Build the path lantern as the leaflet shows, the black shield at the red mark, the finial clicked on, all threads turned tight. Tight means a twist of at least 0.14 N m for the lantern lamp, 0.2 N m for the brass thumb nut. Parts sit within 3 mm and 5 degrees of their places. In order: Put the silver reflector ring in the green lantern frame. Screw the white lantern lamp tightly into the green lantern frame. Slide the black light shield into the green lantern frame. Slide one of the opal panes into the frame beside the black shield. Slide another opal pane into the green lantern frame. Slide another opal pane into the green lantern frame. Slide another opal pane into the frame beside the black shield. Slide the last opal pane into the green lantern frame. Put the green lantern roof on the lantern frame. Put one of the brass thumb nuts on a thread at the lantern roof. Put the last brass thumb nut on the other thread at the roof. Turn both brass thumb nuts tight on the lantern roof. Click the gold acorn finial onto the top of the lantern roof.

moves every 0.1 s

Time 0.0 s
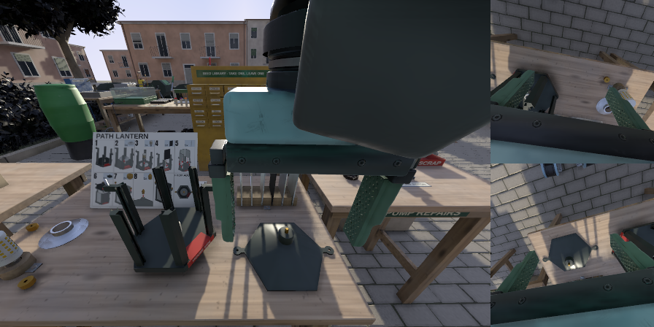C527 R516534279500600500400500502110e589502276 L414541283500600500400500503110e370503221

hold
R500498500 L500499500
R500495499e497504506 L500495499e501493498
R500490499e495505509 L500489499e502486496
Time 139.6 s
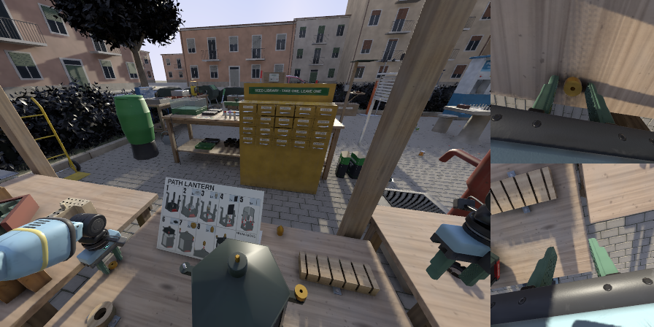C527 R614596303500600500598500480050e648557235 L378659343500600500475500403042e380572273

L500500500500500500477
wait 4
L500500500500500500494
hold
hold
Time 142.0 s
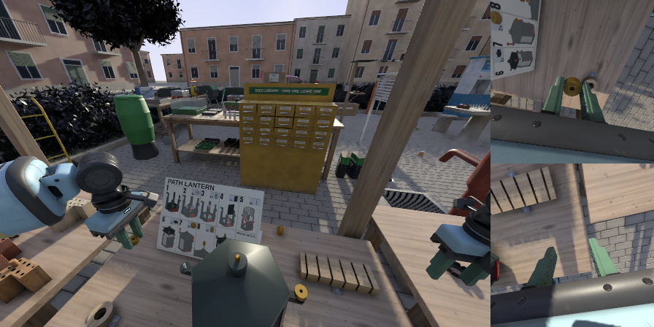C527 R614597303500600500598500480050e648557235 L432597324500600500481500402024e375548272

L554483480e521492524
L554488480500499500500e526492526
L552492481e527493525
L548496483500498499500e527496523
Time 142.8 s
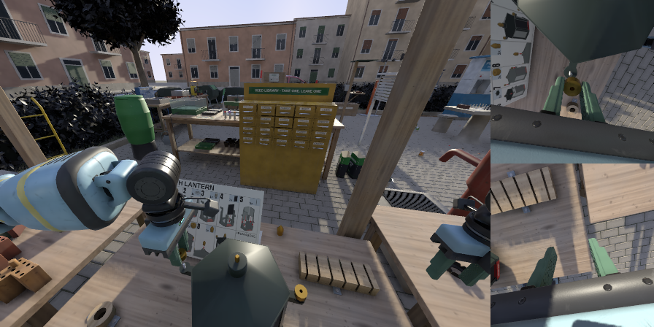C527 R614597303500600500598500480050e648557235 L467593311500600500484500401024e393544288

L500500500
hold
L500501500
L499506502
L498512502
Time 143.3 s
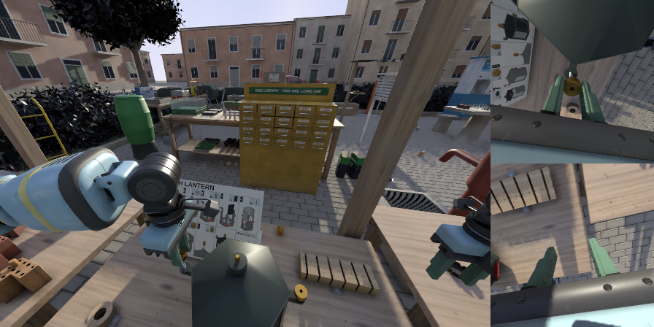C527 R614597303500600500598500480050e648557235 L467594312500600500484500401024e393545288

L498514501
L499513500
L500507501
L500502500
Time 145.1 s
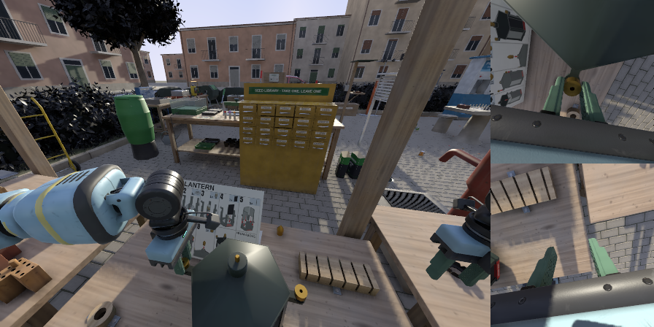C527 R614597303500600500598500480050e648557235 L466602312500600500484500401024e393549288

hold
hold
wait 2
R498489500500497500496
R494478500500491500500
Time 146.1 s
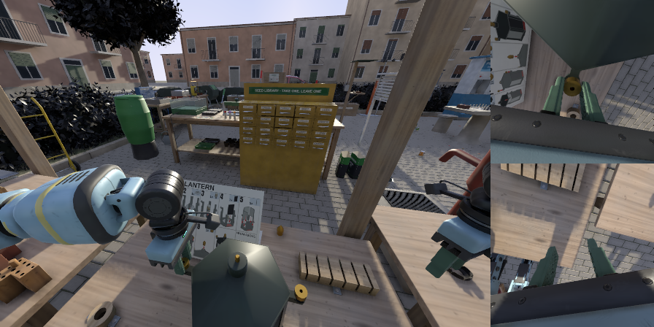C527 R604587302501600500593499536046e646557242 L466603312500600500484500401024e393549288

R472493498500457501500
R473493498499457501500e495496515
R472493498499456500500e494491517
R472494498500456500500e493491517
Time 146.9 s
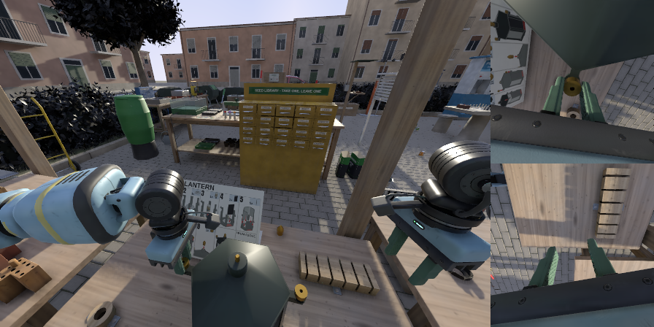C527 R580582300500600500487500599046e640552257 L466602312500600500484500401024e393549288

R472499498500456500500e489490518
R472500498500456500500e490492517
R473501498500457501500e486497519
R473503498500456500500e487494518
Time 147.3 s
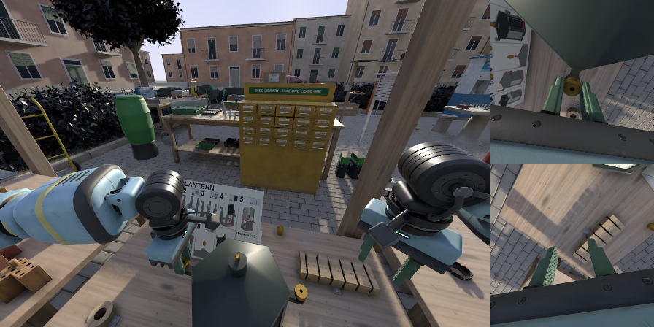C527 R568583299500600500429500570046e634550265 L466603312500600500484500401024e393550288

R472503499500456500500e485493519
R472504498500457500500e485499519
R472505498499457501500e484503519
R473506498499456500500
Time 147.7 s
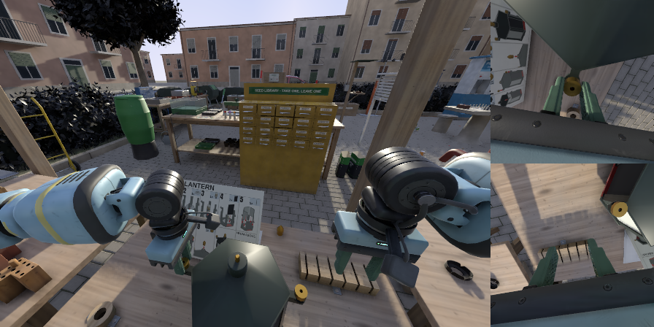C527 R556585298500600500401500511046e627548274 L466602312500600500484500401024e393549288

R473507498500456500500e481497518
R472507498500456501500e482494516
R473507498500456501500e481499516
R473507498500457500500e477504518
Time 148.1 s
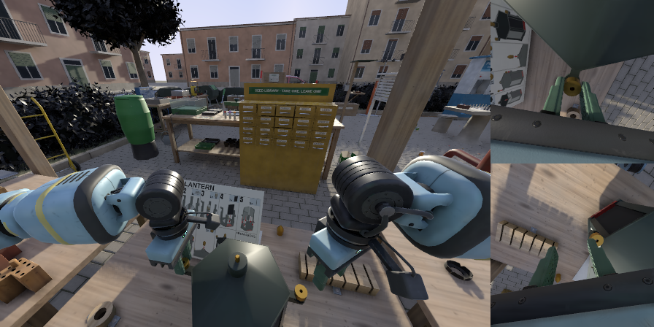C527 R544588297500600500415500447046e619548281 L466603312500600500484500401024e393549288

R474507498500459500500e477506517
R476507498500461500500e480505514
R481505498500469500500
R487503499500479500500
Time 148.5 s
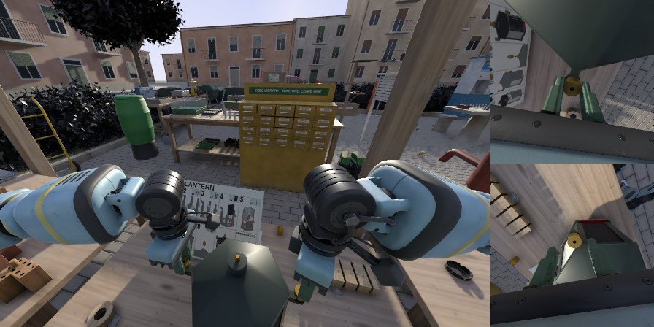C527 R534590296500600500453500412046e610550288 L467603312500600500484500401024e393549288

R494502500500490501500
hold
R500500500500500500500
hold
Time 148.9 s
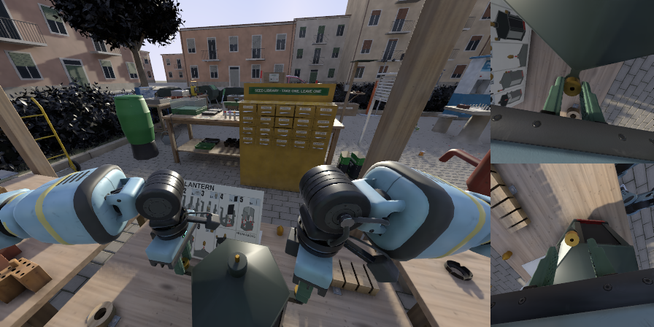C527 R533591296500600500458500409046e608551289 L466603312500600500484500401024e393549288

R500501500500500500491
R501510500
R501520500
R500524500
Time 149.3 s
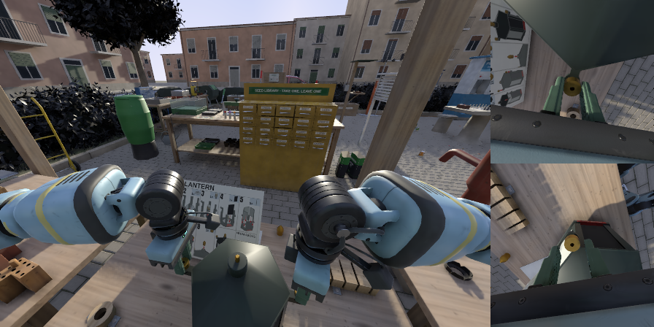C527 R533596296500600500458500409037e609553288 L466603312500600500484500401024e393549288

R500521499
R500512499
hold
R500500500500500499500
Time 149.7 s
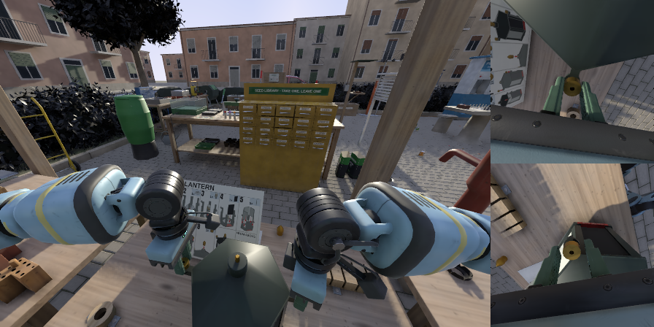C527 R533601296500600500458500409037e609556288 L466603312500600500484500401024e393549288

R500500500500500499485
hold
hold
hold
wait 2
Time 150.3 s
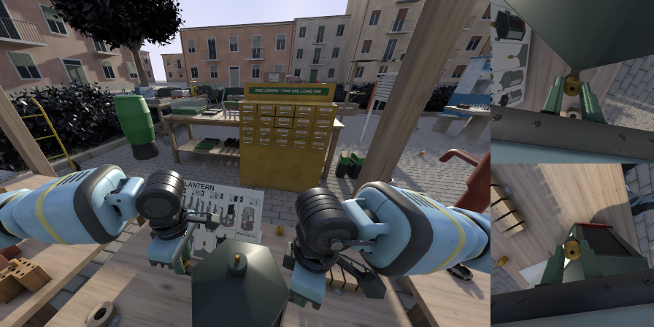C527 R534601296501600500458500409025e609556288 L466603312500600500484500401024e393549288

R499500499500524500500 L500500500500523500507
R499500499500547500500 L500500500500547500500
R499500499500556501500e500498500 L499500500500556500500
R499500499500557501500 L499500500500557501500e502499501
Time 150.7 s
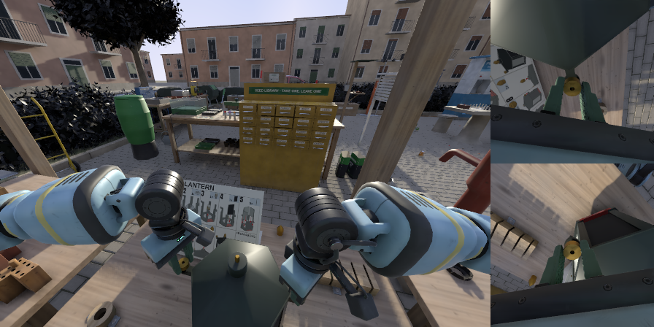C527 R533601296500600500416500445025e609556288 L466602312501600500434500425025e392550288

R499500499500557500500 L499500500500556501500
R499500499500557500500 L499500500500556501500
R499500499500557500500 L499500500500557501500e500499500
R499500499500557500500 L499500500500557501500
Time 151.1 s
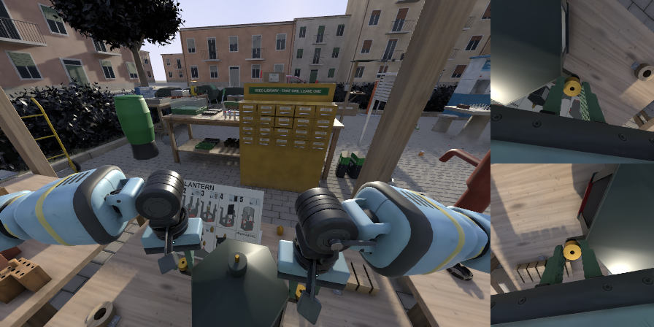C527 R533601296500600500404500528025e609556288 L466603312500600500400500500025e392550288

R499500499500556500500 L499500500500556501500
R499500499500556501500e501498500 L499500500500557501500e500499500
R499500499500557501500 L499500500500557501500
R500500500500557500500 L499500500500557501500
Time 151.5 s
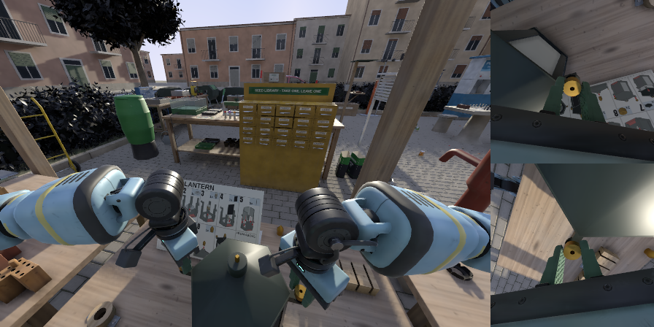C527 R533601296500600500458500591025e609556288 L466603312500600500435500576025e392550288

R500500500500556500500 L499500501500556501500e500499500
R500500499500557500500 L499500501501556501500
R500500499500557500500 L499500501501557501500
R500500499500556500500e500498500 L499500501500557500500e499499500
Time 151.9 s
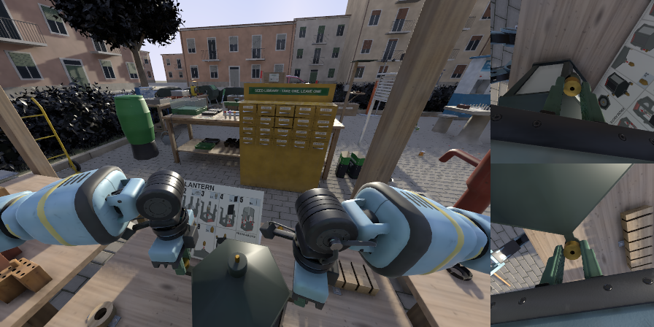C527 R533601297500600500541500591025e609557288 L466603312500600500514500599025e393551288

R500500499500556500500 L499500501500556500500
R500500499500557500500 L499500501501556501500
R500500499500557500500 L499500501501557500500
R500500499500556500500e501498500 L499500501501557500500e500498500
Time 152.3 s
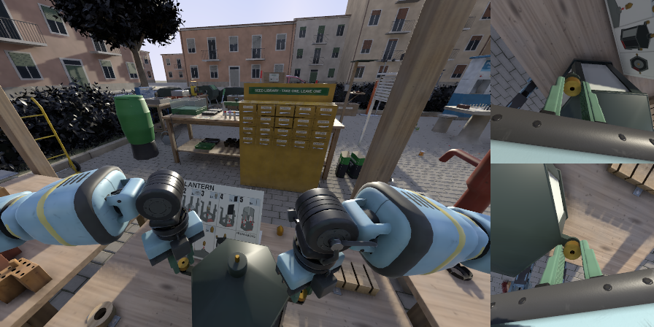C527 R533601297500600501596500529025e609556288 L466603312500600500584500554025e392551288

R500500499500556501500 L499500501501556500500
R500500499500557501500 L500500501501556500500
R500500499499557500500e500499500 L500500501500557501500e501500501
R500501499499556500500 L500500501500557500500
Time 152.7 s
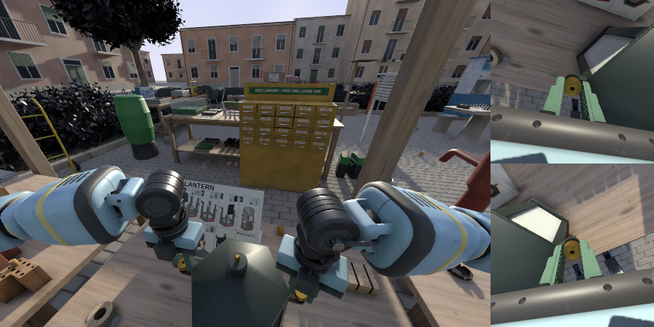C527 R533601297500600501584500447025e609556288 L466603312500600499596500472025e393551288

R500501499500553500500 L500500501501553500500
R500501499500518500500 L500500501501518500500e500498500
R499500499500473500508 L500501501500473500510
R499500499500449500500 L500501501500449500508
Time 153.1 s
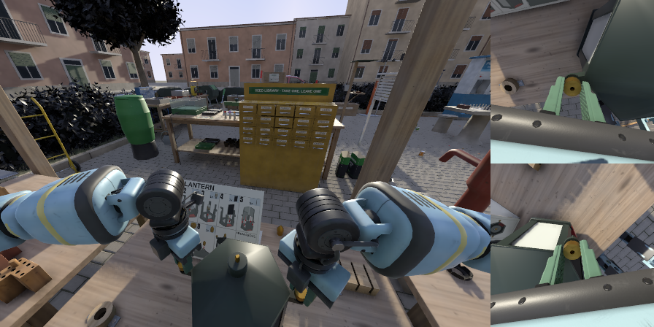C527 R533601296500600501569500428030e609556288 L466603312500600500586499450029e393551288

R500500500500443500500e502498499 L500500500501443500500
R500500501500443500500 L500500500501443500500
R500500500500444500500 L500500500500444500500e500497500
R500501500500444500500 L500501500500444500500
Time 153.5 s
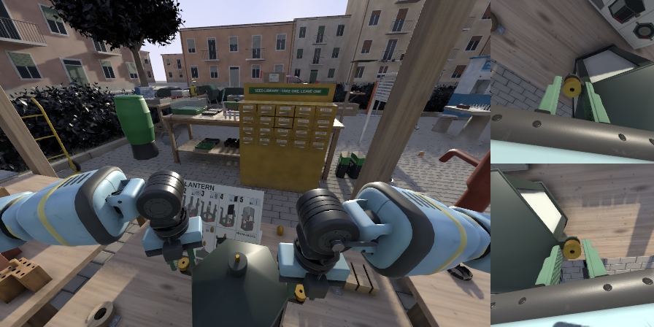C527 R533601296500600500600500505033e609556288 L466603312500600500595500532033e393551288

R500500500500443500500 L500500500500443500500
R500500500500443500500 L500500499500443499500
R500500500500444500500 L500500500500444499500e500498500
R500500500500444499500 L500500500500444500500
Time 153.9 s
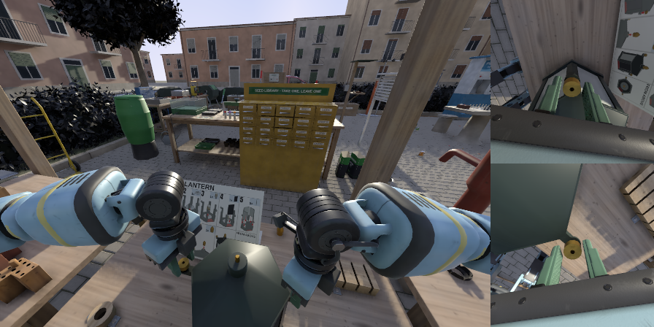C527 R533601296499600500562501579033e609556288 L466603312500600500538500593033e393551288

R500499500500443499500e499497501 L500499500500443500500
R500500500500443500500 L500499500500443500500
R500500500500444500500 L500500500500444500500
R500500500499444500500 L500501500500444500500e500499500
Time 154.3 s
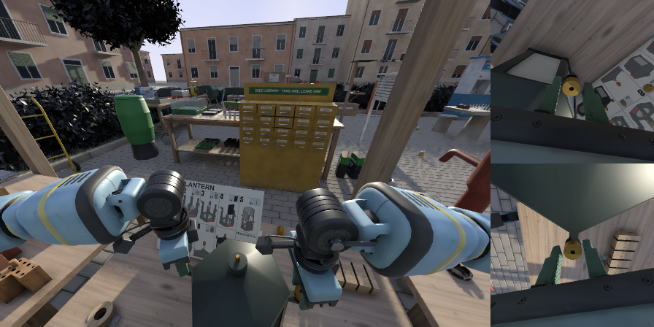C527 R533601296500600500481500598033e609556288 L466603312499600500455500589033e393551288

R500500500499443500500 L500500500500443499500
R500501500500443500500 L500500500500443499500
R500500500500444500500 L500500500500444500500e499499500
R500500500500444500500 L500500500500444500500
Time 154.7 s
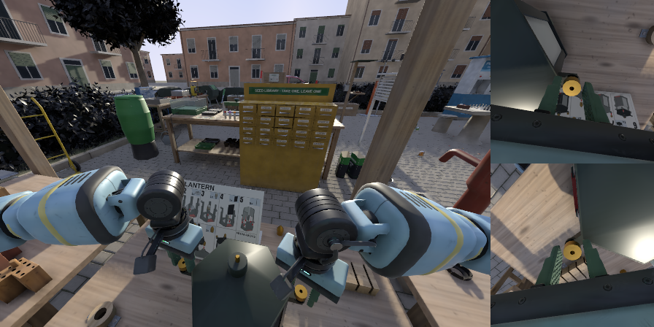C527 R533601296500600500413500550033e609557288 L466603312500600500403500524033e393551288

R500500500500444500500e501497500 L500500500500443500500
R500500500500443500500 L500500500500443500500
R501499500500443500500 L500500500500444500500e500498500
R501500500500444500500 L500500500500444499500
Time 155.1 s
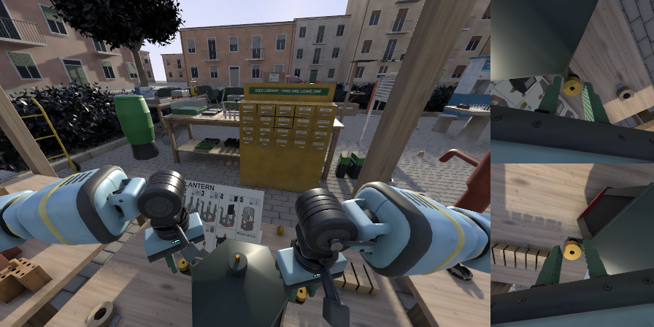C527 R533601296500600500405500467033e609556288 L466603312500600499418499443033e393550288

R500500500500444500500 L501500500501443499500
R499500500500443500500 L500500500500443500500e500498500
R500500500500458500500 L500500500500459500500
R500500500500481500500 L500500500500482500500
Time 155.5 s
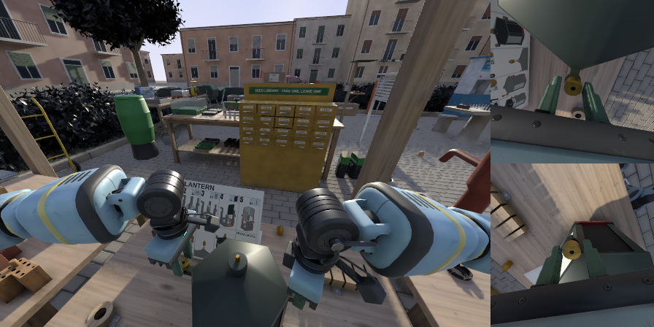C527 R533601296500600500455500411033e609556288 L466603312500600500481500402033e393550288

L500500499500496500500
L500500500
R500500500500501499489 L500500500500500500489
R500500500500515500500 L500500500500515500500
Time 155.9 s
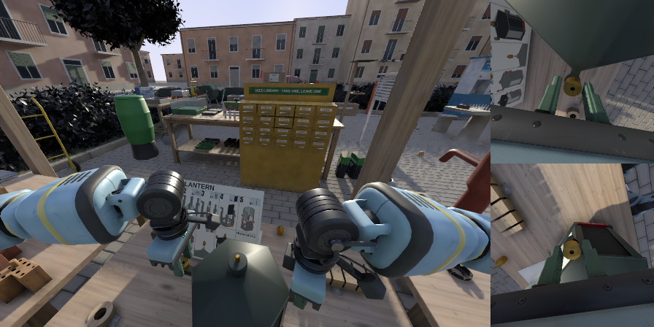C527 R533601296501600500458500409025e609556288 L466603312500600500485500401029e393550288

R500500500500538500500 L500500500500538500500
R500500500500552500500e500498500 L500500501500552500500
R500500500500556500500 L500500501500556500500
R500500500500557500500 L500500501500557500500e500498500
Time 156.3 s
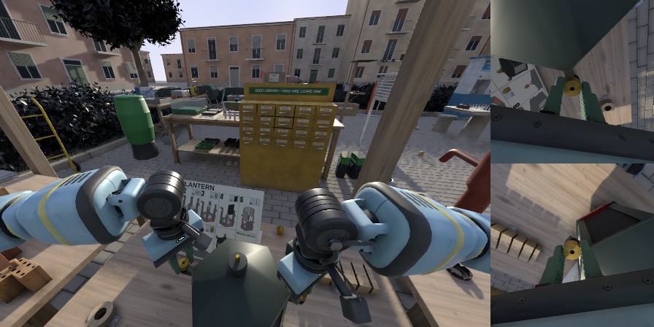C527 R533601297500600500410500457025e609556288 L466603312500600500425500433025e393551288

R500500500500557500500 L500500501500557500500
R500500500500557500500 L500500500500557500500
R500500500500556500500e501498500 L500500500500556501500e500499500
R500500500500556500500 L500500501500556501500
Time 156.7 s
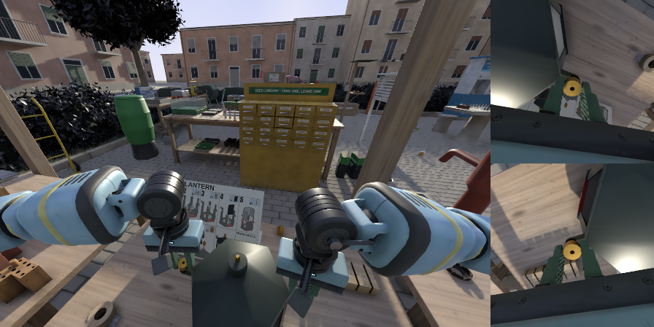C527 R533601296500600499408500540025e609556288 L466603312500600500401500513025e393551288

R500500500500557500500 L500500501500557500500
R500500500500557500500 L500500501500557500500e499499500
R500500500500556500500e501498500 L500500501501556500500
R500500500500556500500 L500500501501556500500
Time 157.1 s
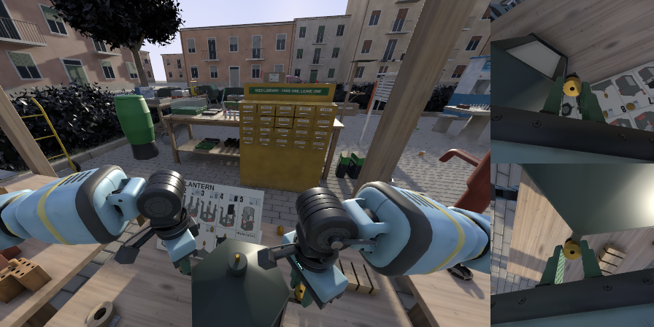C527 R533601296500600499469501595025e609556288 L466603312500600500444500583025e393550288

R500500500500557500500 L500500501500557500500
R500500500500557500500 L500500501500557501500
R500501500500557500500e500498500 L500500501501557500500e500498500
R500501500500557500500 L500500501501557500500
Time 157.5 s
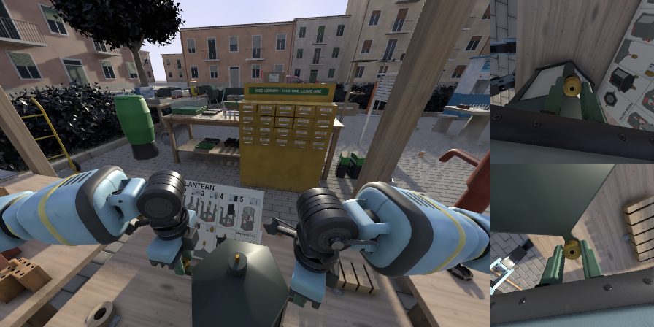C527 R533601296499600500552501585025e609556288 L466603312500600500527500596025e393551288

R500501500500556500500 L500500501501556500500
R500501499500556500500 L500500501500556500500e501500500
R500501499500557500500 L500500501500557500500
R500501499500557500500 L500500501501557500500
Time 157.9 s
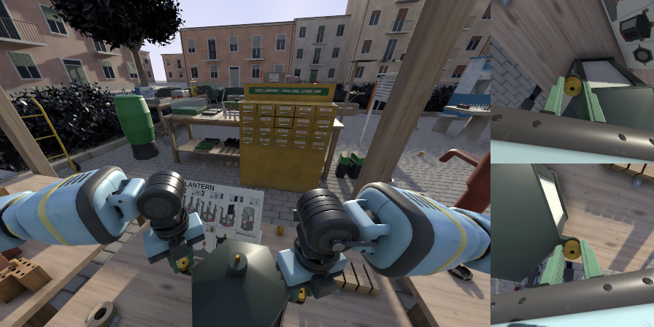C527 R533601297499600501599501516025e609556288 L467603312500600499590500543025e393551288

R500501499500556500500e499498501 L500500501501556500500e500499500
R500501499499556500500 L500500501501556500500
R500501499499557500500 L500500501500557500500
R500501500500557500500 L500500501500557500500e500499500
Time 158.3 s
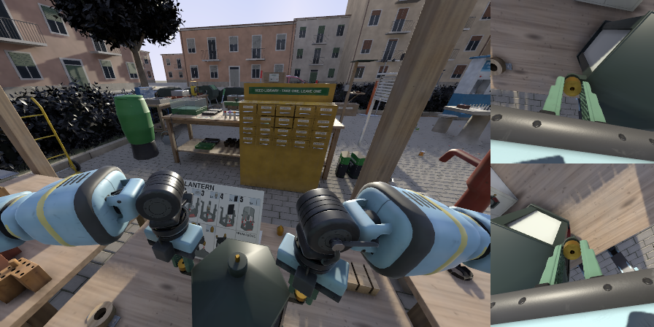C527 R533601296500600501577500436025e609556288 L466603312500600500592500460025e393551288

R500501500500535500500 L500500501501535500500
R500501500500490500500 L500500501501490500500
R500501500500456500510 L500500501500457500510
R500501500500444500508e501498500 L500500501500445500508e500499499
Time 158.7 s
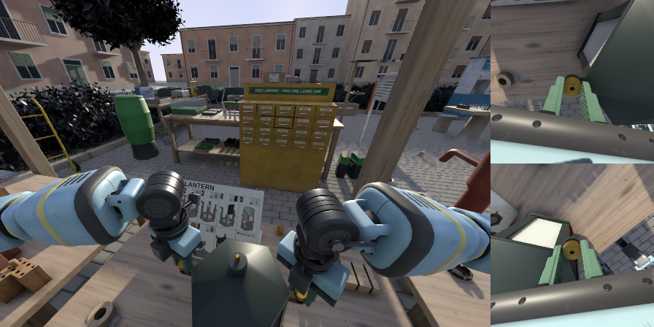C527 R533601296500600501578500437033e609556288 L466603312500600500592500460028e393551288

R500500500500443500500 L500500501500442500500
R500499500500444500500 L500500500500443500500
R500500500500444500500 L500501499500444500500e500499500
R500500500500443500500 L500501499500443500500
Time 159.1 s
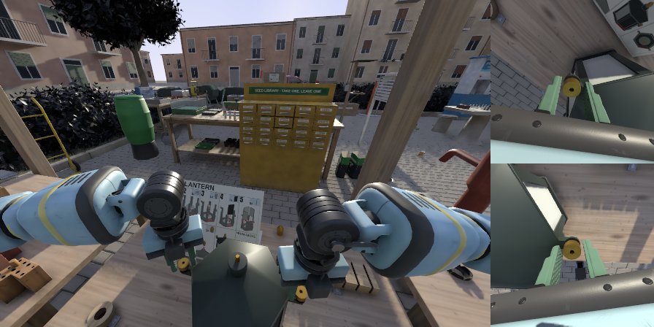C527 R533602296500600500598500517033e609556288 L466603312500600500590500544033e393551288

R500500500500443500500 L500500500500443500500
R500500500500444500500 L500500500500444500500e500499500
R500500500500444500500 L500500500500444500500
R500500500500443500500 L500500500500443500500
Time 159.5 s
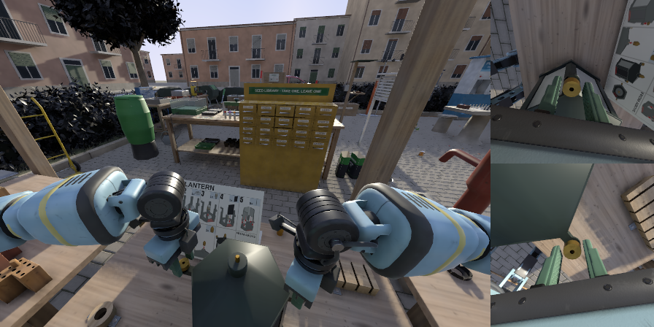C527 R533602296499600500551500586033e609557288 L466604312500600500526500597033e393551288

R500500500500443500500 L500500500500443500500e499499500
R500500500500443500500 L500500500500443500500
R500500500500443500500e499497501 L500500500500444500500
R500500500500444500500 L500500500500444499500
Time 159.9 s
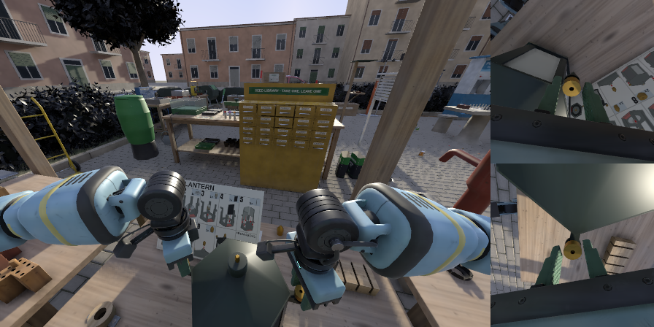C527 R533601296500600500468500595033e609556288 L466603312499600500444500583033e393551288

R500500500500444500500 L500500500500443499500e499498499
R500499500500443500500 L500499500500443500500
R500500500500443500500 L500499500500444500500
R500501500500444500500 L500501500500444500500
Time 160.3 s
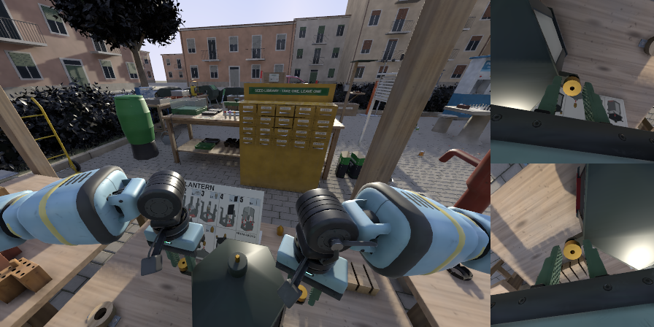C527 R533602296500600500408500538033e609556288 L466603312500600500401500512033e393551288

R500500500500444500500 L500500500500443500500e500498500
R500500500500443499500 L500500500500443500500
R500500500500443499500 L500500500500444500500
R500500500500444500500 L500500500500444500500e499499500
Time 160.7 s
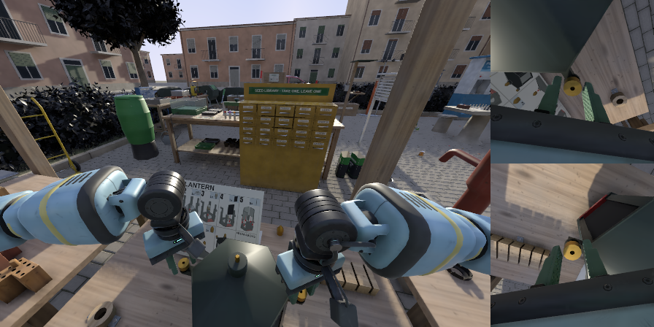C527 R533602296501600500411501455033e609557288 L466603312500600499426499433033e393551288

R500500500500444500500e501497500 L500500500500443500500
R500500500500450500500 L500500500501450500500
R500499500500472500500 L500500500501472500500
R500500500500491500500 L500501500500491499500
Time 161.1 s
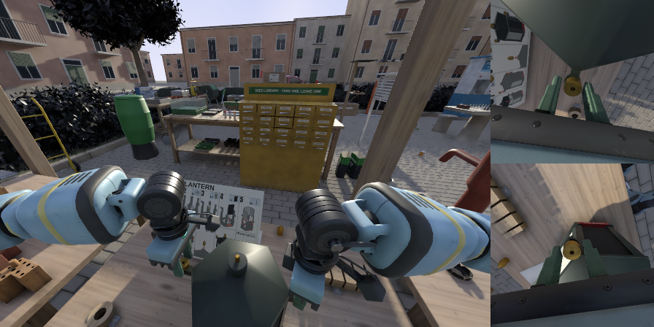C527 R533601296500600500457500410033e609556288 L466603312500600500484500401033e393550288

L500500500
hold
R500500500500508500489 L500500500500508500489
R500500500500529500500 L500500500500529501500
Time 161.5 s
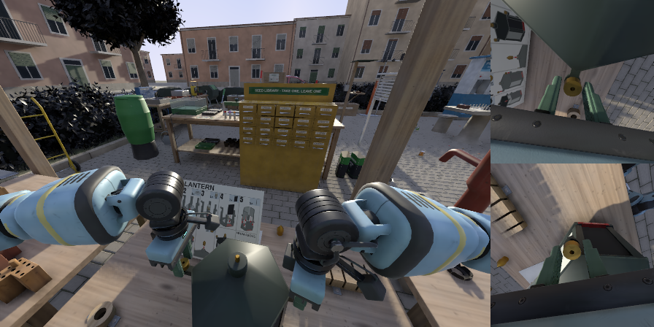C527 R533601296500600500454501411032e609556288 L466603312501600500480500402029e393550288

R500500500500548500500 L500500500500547501500
R500501500500555500500 L500500501500555500500e500498500
R500501500500556500500e501498500 L500500501500557500500
R500501500500557500500 L500500501500557500500
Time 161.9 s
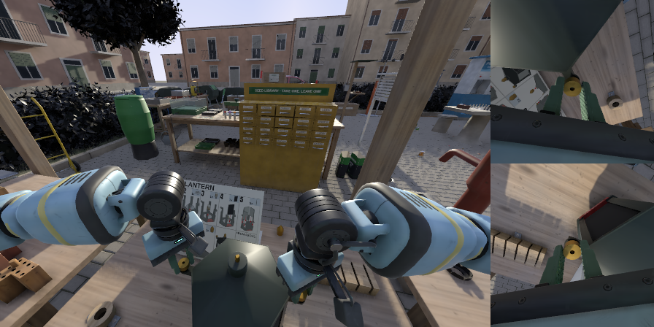C527 R533601297501600500405501468025e609556288 L466603312500600500417500444025e393550288

R500501500500557500500 L500500500500557500500
R500501500500556500500 L500500500500556500500e500499500
R500501500500556500500 L500500500500556501500
R500501500500557500500e502498499 L500500501500557501500
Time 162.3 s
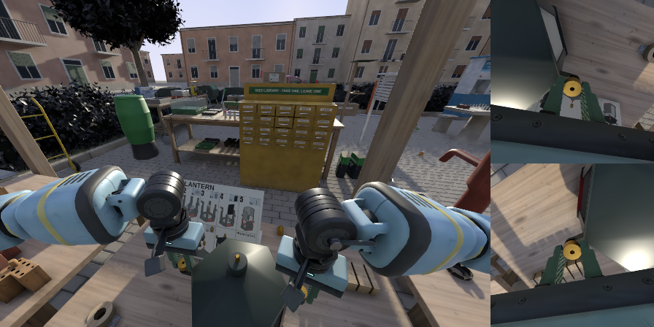C527 R533601296500600500414501551025e609556288 L466603312500600500403500525025e393550288

R500501500500557500500 L500500501500557500500
R500501500500557500500 L500500501500557500500
R500501500500557500500 L500500501500556500500e500499500
R500501500501556500500 L500500501500556500500
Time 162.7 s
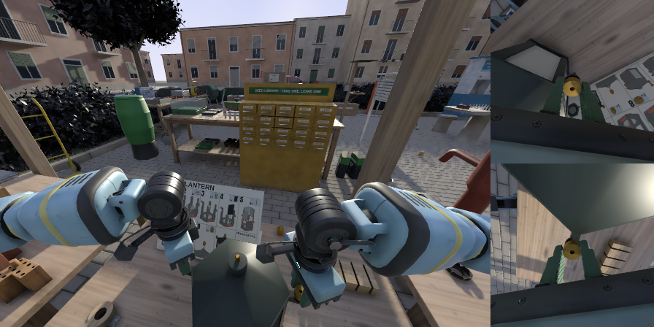C527 R533602297500600499482501598025e609557288 L467604312500600500456500590025e393551288

R500501500501556500500e501499500 L499500501501557501500
R500501500500557500500 L499500501501557500500
R500501500500557500500 L499500501500556500500e500498500
R500501500500557500500 L500500501500556501500
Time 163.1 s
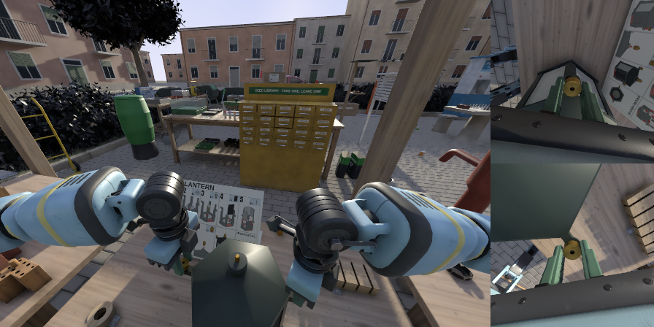C527 R533601297500600500563500578025e609556288 L467603312500600500539500592025e393551288

R500501499500556500500e502498499 L500500501501556501500
R500501499500556500500 L500500501500557500500
R500501499500556500500 L500500501500557500500
R500501500500557500500 L500500501500557500500e499500500
